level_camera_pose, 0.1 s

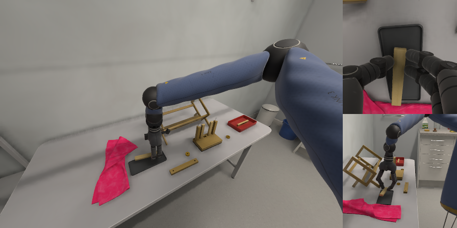R -97 540 439, -8 100 4, 34 6 -94, 18, tips 0 -21 177, 15 19 178, -15 19 178. Base. Camera 597, 0 54 84, 100 0 0
R476635360492600504534506406018t500500500i500500500m500500500 B500500500

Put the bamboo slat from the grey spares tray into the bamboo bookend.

R479629360477597511503512401003t500507498i500495499m500495498
